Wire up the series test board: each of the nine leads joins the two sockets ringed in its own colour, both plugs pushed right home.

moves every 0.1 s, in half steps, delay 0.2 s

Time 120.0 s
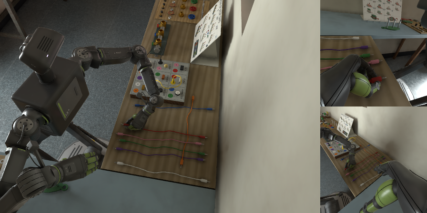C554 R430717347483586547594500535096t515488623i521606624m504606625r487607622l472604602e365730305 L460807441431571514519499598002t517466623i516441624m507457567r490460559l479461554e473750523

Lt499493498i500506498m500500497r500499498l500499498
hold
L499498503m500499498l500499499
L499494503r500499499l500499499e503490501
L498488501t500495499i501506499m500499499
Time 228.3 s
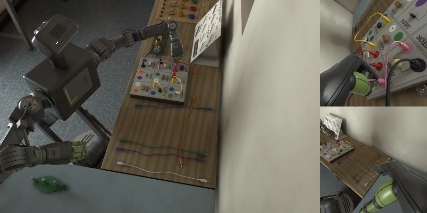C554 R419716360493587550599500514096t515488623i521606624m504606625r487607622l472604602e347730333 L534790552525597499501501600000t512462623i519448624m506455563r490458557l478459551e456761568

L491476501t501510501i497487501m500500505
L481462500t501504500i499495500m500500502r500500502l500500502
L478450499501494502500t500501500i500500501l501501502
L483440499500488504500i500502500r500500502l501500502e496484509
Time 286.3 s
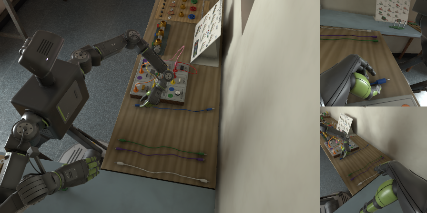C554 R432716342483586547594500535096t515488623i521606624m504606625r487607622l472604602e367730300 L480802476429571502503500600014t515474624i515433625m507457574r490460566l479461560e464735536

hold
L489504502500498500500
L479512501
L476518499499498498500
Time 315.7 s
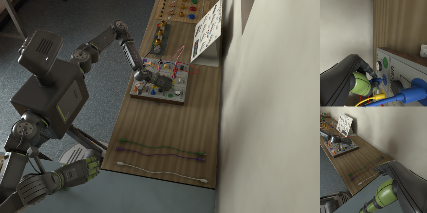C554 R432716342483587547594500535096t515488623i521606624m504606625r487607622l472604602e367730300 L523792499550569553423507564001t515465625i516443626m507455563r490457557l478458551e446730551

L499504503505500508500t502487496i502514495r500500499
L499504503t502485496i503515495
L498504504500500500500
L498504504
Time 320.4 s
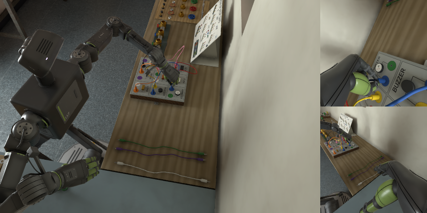C554 R431716342483587547594500535096t515488623i521606624m504606625r487607622l472604602e367729300 L524789501516597517423501564000t515462623i517447625m506457571r490460563l479461557e441727554

L496534505t503486495m500500497l500500498
L499530506t504487496i502514494m500500497r500499497l500500498
L498530508t503488496i502512495m500500497l500499498
Lt503489496i502511496r500499498
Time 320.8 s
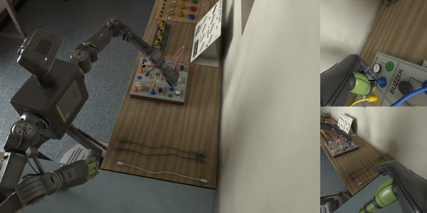C554 R431716342483586547594500535096t515488623i521606624m504606625r487607622l472604602e367729300 L524791500517597516423502564000t514462623i517448625m506456567r490460559l479461554e441727554

Li502510496m500499498r500499498l500499499
Lt503490497l500499499
Lr499499499l500499499
L496528509t502489497
L496520509t502494498i500504498m500500502r500500501l500500501
L496510509t501503500i498493500m500503504r500501506l501501503
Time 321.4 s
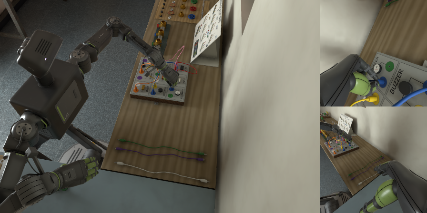C554 R431716342483587547594499535096t515488623i521606624m504606625r487607622l472604602e367730300 L524791500517597516423503564000t514463623i517449624m506455563r490458556l478459551e441728554

L498502508t501510501i498486501m500501509l501502507
L497492507t501512501i498486501r500501504l500501504
L492478495i498487501m500499505r500500502
L485464484500502500500t500503500i499495500m500500502r500500502l500500502
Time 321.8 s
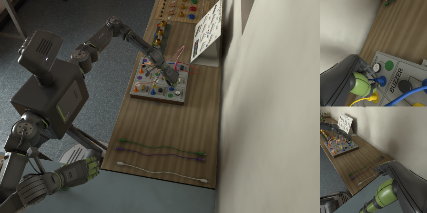C554 R432716342483586547594500535096t515488623i521606624m504606625r487607622l472604602e367730300 L524791501515597517423501564005t515468624i516439625m506457570r490459561l479460556e441727554

L480450480495508503500i500499500m500500502r500500502
L482434478489514509500i500502500r500500502
L483418480486520516500r500500502l501500501
L481408477485522517500
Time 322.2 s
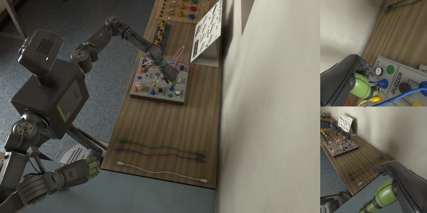C554 R432716342483587547594500535096t515488623i521606624m504606625r487607622l472604602e367730300 L520780497513598512427501568014t515474624i515432625m507457574r490459564l478460558e439727555

L471416462485524517500i500501500r500501501
L459434443486526519500
L448462429485526521500
L443490420488524522500
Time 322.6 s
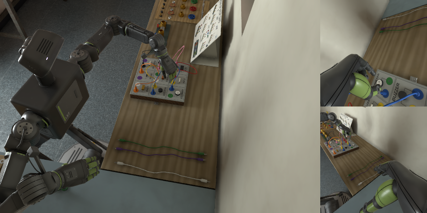C554 R432716342483587547594500535096t515488623i521606624m504606625r487607622l472604602e367729300 L515764490503600501438501579014t515474624i515433625m507457574r490460566l479460559e440725554

L440512417488524522500
L440522417488524522500
Re499500498 L442530419491524523500e539498475
L444532419491526523500e544500468
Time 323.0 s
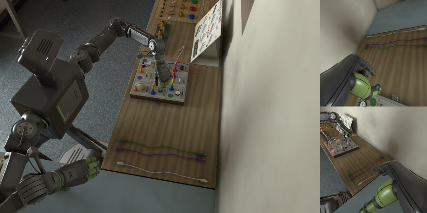C554 R432716342483587547594500535096t515488623i521606624m504606625r487607622l472604602e367729300 L502763472486599492454501589014t515474624i515433625m507457574r490460566l479460559e447725551

L445536421491526523500e548506463
L444540422493524523500e552512458
L444542422493524523500e553514450
L445544424494524525500e555516444
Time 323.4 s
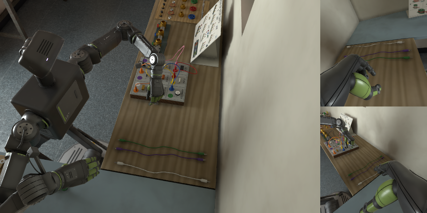C554 R432717342483587547594500535096t515488623i521606624m504606625r487607622l472604602e367730300 L489771453468594491473500596014t515474624i515433625m507457574r490460566l479460559e457726544

L445546424496524524500
L444550426498524523500
L446552433498524523500
L448554436499522522500
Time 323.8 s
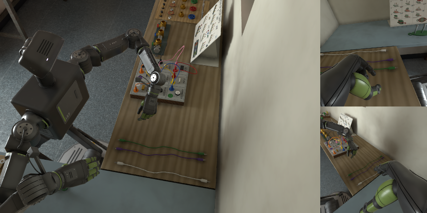C554 R432717342483587547594500535096t515488623i521606624m504606625r487607622l472604602e367730300 L477781436450586496491500600014t515474624i515433625m507457574r490460566l479460559e469730531

L456552445500520519500
L462548455501518516500
L467544466500514514500e516532443
L472538475500512512500
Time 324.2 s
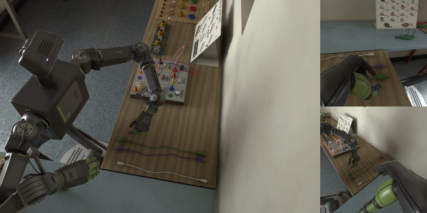C554 R432717342483586547594500535096t515488623i521606624m504606625r487607622l472604602e367730300 L467792423436577505508500600014t515474624i515433625m507457574r490460566l479460559e478739515

L480532484501510509500
L486524490502506506500
L493512497
hold
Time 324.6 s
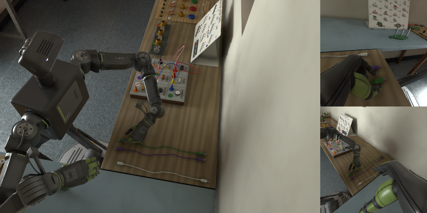C554 R432717342483586547594500535096t515488623i521606624m504606625r487607622l472604602e367730300 L461801417430571512517500598014t515474624i515433625m507457574r490460566l479460559e481747503

L499498503
hold
hold
hold
L499498503
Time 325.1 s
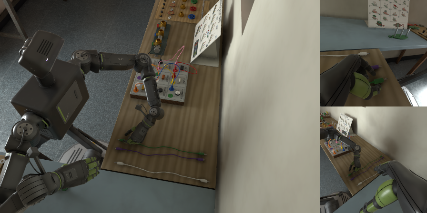C554 R432717342483586547594500535096t515488623i521606624m504606625r487607622l472604602e367730300 L461801417430571512517500598014t515474624i515433625m507457574r490460566l479460559e481747503

L500498504
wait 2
L499498503500502500500
hold
L496502500
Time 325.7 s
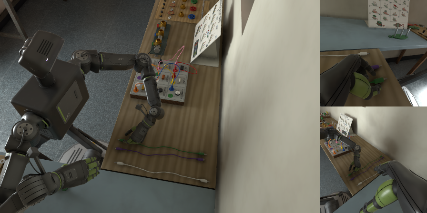C554 R432717342483586547594500535096t515488623i521606624m504606625r487607622l472604602e367730300 L461801417430571512517500598014t515474624i515433625m507457574r490460566l479460559e481747503

L487508499500498500500
L481514500
L483520499499496498500
L486520500
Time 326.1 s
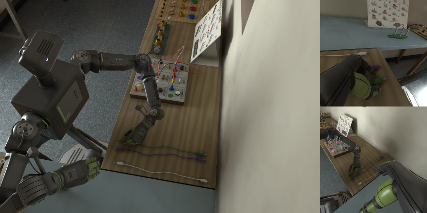C554 R432717342483586547594500535096t515488623i521606624m504606625r487607622l472604602e367730300 L460802417430571513518500598014t515474624i515433625m507457574r490460566l479460559e481748503

L491516501
L497510502
hold
hold
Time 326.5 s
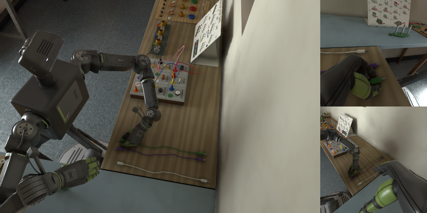C554 R432717342483586547594500535096t515488623i521606624m504606625r487607622l472604602e367730300 L457807416430571511516500599014t515473624i515433625m507457574r490460566l479460559e480750503

Lt499496500i500504500
L498502504
Lt499496500i500505500
Lt499496500i500506500
L498502504t499496500i500506500
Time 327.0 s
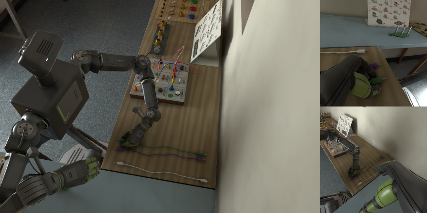C554 R432717342483586547594500535096t515488623i521606624m504606625r487607622l472604602e367730300 L457807416430571511516500599010t516471624i515436626m507457575r490460566l479460559e480751503

L498502504500500500500t499496500i500507500
Lt499496500i501507499
Lt499495500i501508499
L499500506t500497499i501506498m500500499
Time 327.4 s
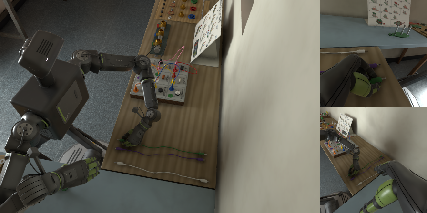C554 R432717342483586547594500535096t515488623i521606624m504606625r487607622l472604602e367730300 L457807416430571511516501599004t516468624i515440626m506457575r490460566l479460559e480751503

L498496504t500493498i502509497m500500498r500499498l500500499
L498490504t500489496i502513495m500500497r500500497l500500497
L499484503t500491497i501508497m500500497r500500497
L499476503t500494498i500505498m500500497r500500497l501500498
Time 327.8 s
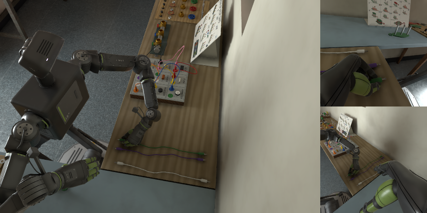C554 R432717342483586547594500535096t515488623i521606624m504606625r487607622l472604602e367730300 L457807416430571511516500599003t516467625i516443626m506456574r490460565l479460559e480751503

L498474501t501494498m500500497r500500497l500499498
L498482501m500500497r500499498
Lm500500497r500499498l500499498
hold
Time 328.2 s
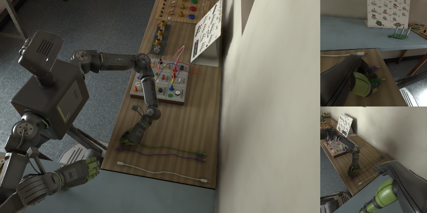C554 R432716342483586547594500535096t515488623i521606624m504606625r487607622l472604602e367730300 L457802416430571511516500599003t515467624i516443626m507456570r490460561l479460555e480749504

hold
L504482507498498497500t501492498i501508498r500499499e503482508
L507462512497496492500m500499498l500500499
L514446522497490483500r500499498
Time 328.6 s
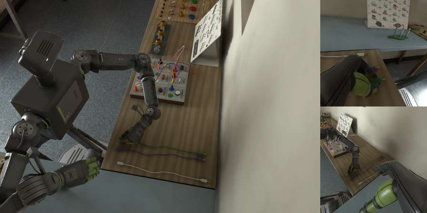C554 R432717342483586547594500535096t515488623i521606624m504606625r487607622l472604602e367730300 L457800417431572510515501599003t515467624i516443626m507456567r490459559l479459554e480747505

L523442533497486476500m500499498l500500499
L533444545496484472500
L540448553497482469500t502490497i502510497m500500498r499499499l500499499
L544454555499482468500t502488497i502511496
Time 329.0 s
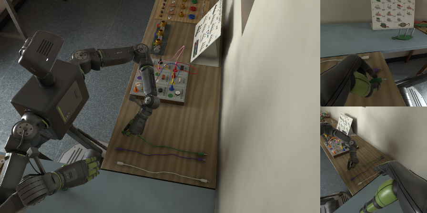C554 R432716342483586547594500535096t515488623i521606624m504606625r487607622l472604602e367730300 L463789423443582503506501600003t515467624i516443626m507455565r490458558l478459552e477737517

L544458555500482469500t502486496i502513495r500499499e464454563
L545460557501482468500t502484495i502514494e462460560
L545460557503482467500t502483494i502516494r500500499l500500499
L545462557504484469500t502482494i503516494
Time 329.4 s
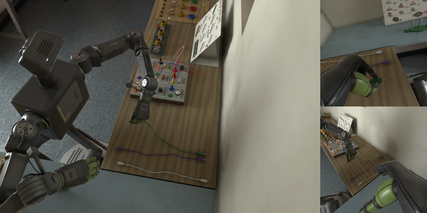C554 R432717342483586547594500535096t515488623i521606624m504606625r487607622l472604602e367730300 L473780435465594496492501600002t516467624i516444626m507455563r490457557l478458552e469727532

L547464556504484469500
L547464556504482469500i503517493
L545464557507482470500t502485495i502516494
L545466557507482470500t502487496i502514495m500500499
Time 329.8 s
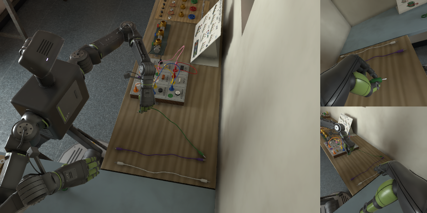C554 R432717342483586547594500535096t515488623i521606624m504606625r487607622l472604602e367730300 L485773447489599496479502598001t516466624i516443626m507455563r490457556l478458551e458724543

L547468556509482469500t502485495i503515494
L548472557509482469500t502490497i502511496
L550478556510482470500t501493498i501508497
L550486556512482471500m500500501
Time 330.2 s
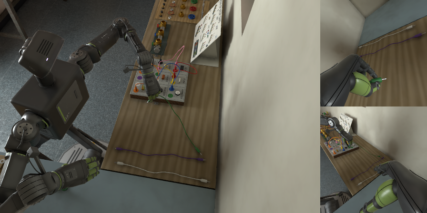C554 R432716342483586547594500535096t515488623i521606624m504606625r487607622l472604602e367730300 L495767458510599501467502594002t516466624i517443626m507455562r490457556l478458551e452724548

L551494558514482470500t501491497i501509497
L550508556514482470500t501492498i501508498l501500500
L549520554514484470500t501491497i501509497
L544536550515484472500t501490497i502511496
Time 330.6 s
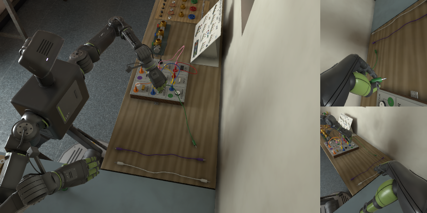C554 R432716342483586547594500535096t515488623i521606624m504606625r487607622l472604602e367730300 L507765472531594513455502589002t516466624i516443626m507455563r490457556l478458551e445725552

L539550544515482472500t501488496i502513495
L530560533515482472500t502486496i503514495
L522564524516484476500t502485495i503515494m500500499
L515558516513488480500t502483494i503517493
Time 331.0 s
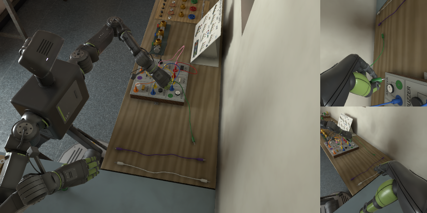C554 R432716342483587547594500535096t515488623i521606624m504606625r487607622l472604602e367730300 L517773483547583529444503583002t516466624i516443626m507455563r490457556l478458551e442727553

L511550510512490481500t501488497i501512496
L506538506510492486500t501493498i500508498e525506487
L503526505508494490500m500500501e520504487
L501512502e510500496
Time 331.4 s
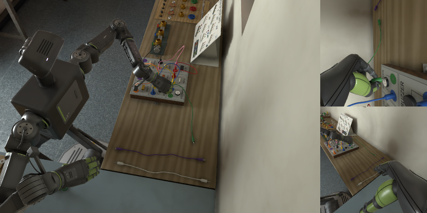C554 R432716342483587547594500535096t515488623i521606624m504606625r487607622l472604602e367730300 L520786486555573541437504577002t516466624i517443626m507455562r490457556l478458551e446729551

hold
hold
hold
hold
hold
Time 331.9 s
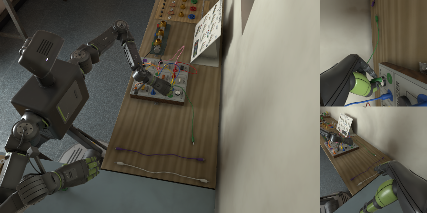C554 R432716342483587547594500535096t515488623i521606624m504606625r487607622l472604602e367730300 L521788487556570544435504576002t516466624i516443626m507455563r490457556l478458551e448730550

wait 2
L497500499502500496500
L497506499506500491500t500493498i501507497m500500501r500500501l500501501
L497510499506500491500t500494498
L497510499503500493500m500501501r500500502l501501501
L498506501502498496500i501506498m500501501l501500501
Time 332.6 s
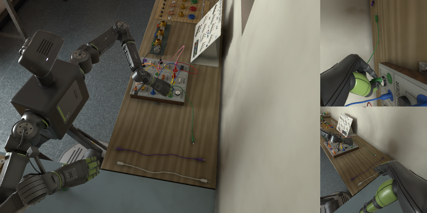C554 R432716342483587547594500535096t515488623i521606624m504606625r487607622l472604602e367730300 L521789487558567546436504576002t516466624i516443626m507455564r490457556l478458551e449730549

L498506501
L498506501m500500501r500501501l500500501
L498504501
L500502500
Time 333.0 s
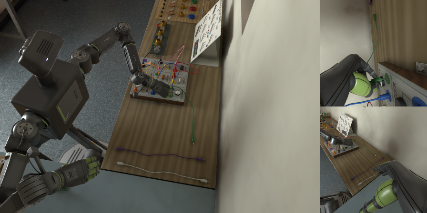C554 R432716342483587547594500535096t515488623i521606624m504606625r487607622l472604602e367730300 L521791487560564547435504576002t516467624i516443626m507456565r490457558l479459552e451731548

L500502500
hold
L497502502
L497502502
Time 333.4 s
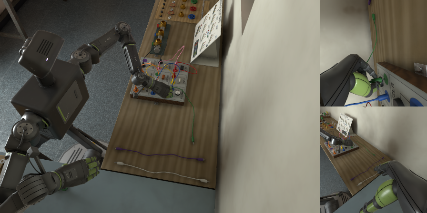C554 R432716342483587547594500535096t515488623i521606624m504606625r487607622l472604602e367730300 L521792487560564548435504576002t516467624i516443626m507456566r490458559l478459553e451731548

L496502500
L497502499
L500502500
Lt502494498
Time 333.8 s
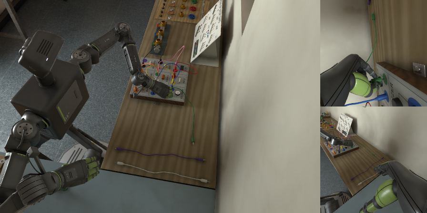C554 R432716342483587547594500535096t515488623i521606624m504606625r487607622l472604602e367730300 L521792487560564548435505576002t516466624i516443626m507456566r490458559l478459553e451731548

Lt502493498i501508498
Lt502491498i501509498m500500499r500499499l500500499
Li502511497m500500498r500499498
Lt503489497i502512496r500499498l500499498
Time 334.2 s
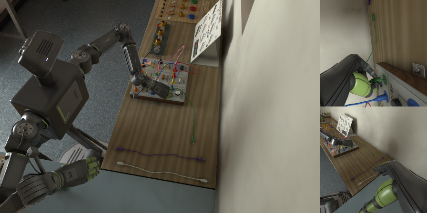C554 R432716342483586547594500535096t515488623i521606624m504606625r487607622l472604602e367730300 L521793487560564548435504576002t515466624i516443626m507456566r490458559l478459553e451732548

Lt503488496i502513495m500499498r500499498
hold
L502502503504500502500
L502502503509500506500
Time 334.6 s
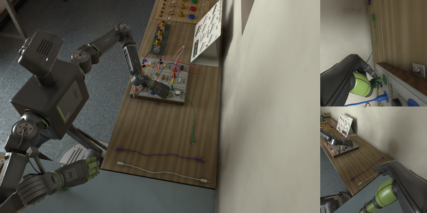C554 R432716342483586547594500535096t515488623i521606624m504606625r487607622l472604602e367730300 L521793487560564548435504576001t516466624i516443626m507455564r490457557l478458551e451732548

L502504503507500507500
hold
L498504504
hold
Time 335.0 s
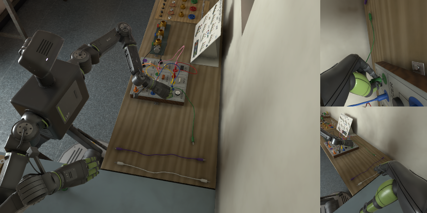C554 R432716342483586547594500535096t515488623i521606624m504606625r487607622l472604602e367730300 L521793487558564550435499576002t516465624i516443626m507455563r490457556l478458551e452731547

hold
hold
L502496503490500514500t500491498i501510497
L504488507480500524500t500497499i500503499
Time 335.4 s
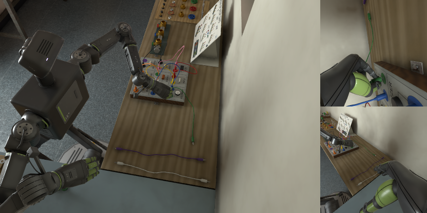C554 R432716342483586547594500535096t515488623i521606624m504606625r487607622l472604602e367730300 L521793487558565550435499576002t517466624i516443626m507455563r490457556l478458551e452731547

L505484508475500528500t500501500i500499500
L506480506475500528500t500503500i500497500
L506476506475500528500t500504500i500497500
L506478506473500529500t500503500
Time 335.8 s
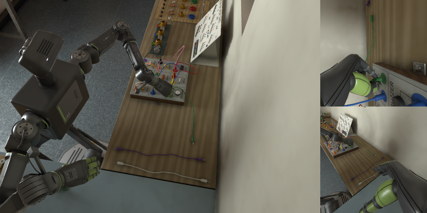C554 R432717342483586547594500535096t515488623i521606624m504606625r487607622l472604602e367730300 L521793488547578541435499576003t518466624i516442626m507455563r490457556l478458551e449729550

L505482504473500529500t499500500
L505486504477500527500i500497499m500502503r500502503l501502502
L502492503485500517500t498499500i499498499m500501503r500501503l500501503
Lm499501507r500502507l501502506
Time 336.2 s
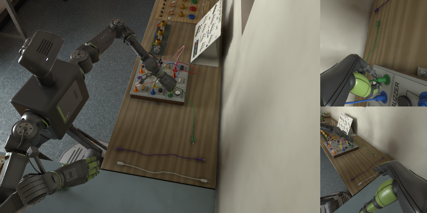C554 R432716342483587547594500535096t515488623i521606624m504606625r487607622l472604602e367730300 L522789488529593524436500576008t517470624i516439626m507455563r490457556l478458551e446728551

Lm499500505r500501505l500500504
Lr500500504l500500502
L497498499i500501500m500500502r500500502l500500502
Lm500500502r500500502
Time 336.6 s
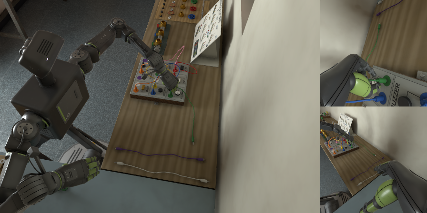C554 R432716342483587547594500535096t515488623i521606624m504606625r487607622l472604602e367730300 L523788488522596518436501577007t515469624i515436625m506456570r490459563l478460557e445727552

L497498499m500500502
Lm500500502r500501501l501500501
Lm500500502
Lm500500502
Ll500501501
hold
L499498503498500504500t500496500i501505500
L502498506494500509500
